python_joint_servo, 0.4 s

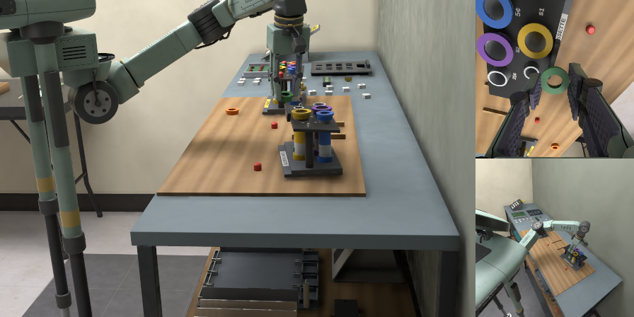R joints 3 117 78 81 67 115 13, 579 -354 187, 3 17 -98, -97 23 1, 33. Torso joints 572. Base. Camera -180 -1604 502, 43 85 -31, 89 -46 -5
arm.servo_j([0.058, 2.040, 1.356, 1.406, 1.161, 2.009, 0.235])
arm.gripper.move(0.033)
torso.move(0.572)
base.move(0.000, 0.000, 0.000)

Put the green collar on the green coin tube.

arm.servo_j([0.076, 2.078, 1.451, 1.302, 1.181, 2.005, 0.358])
arm.gripper.move(0.001)
